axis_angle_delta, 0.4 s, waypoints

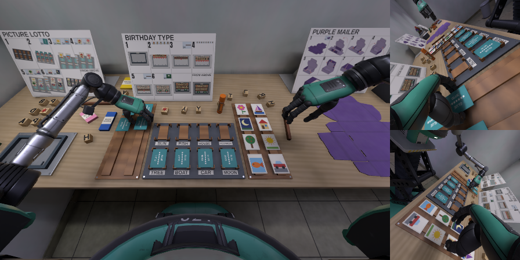R 397 -333 169, 1 0 -100, 0 100 0, 44, tips 15 17 124, 24 76 125, 6 77 125, -10 40 67, -21 39 59. L 491 242 32, 0 -1 -100, -1 100 -1, 52, tips 15 -13 125, 23 -80 125, 7 -80 125, -10 -40 63, -21 -40 56. Base. Head 0 48. Camera 127 0 493, 57 0 -82, 0 -100 0

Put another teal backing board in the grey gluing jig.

right position: -0.1 -0.1 0.1; rotation: -0.42 0.33 -0.84 0.4; gripper: 4.3; thumb: 0.0 0.1 0.1; index: 0.0 0.0 0.0; middle: 0.0 0.0 0.0; ring: 0.0 0.1 -0.1; little: 0.0 0.0 0.0
left position: -1.0 -7.0 2.0; rotation: -0.41 0.59 -0.70 0.7; gripper: 3.9; thumb: 0.0 -0.6 0.0; index: 0.0 0.3 0.0; middle: 0.0 0.3 0.0; ring: 0.0 0.0 -0.3; little: 0.0 -0.1 -0.2
base: 0.0 0.0 0.0
head: 0.0 -0.1
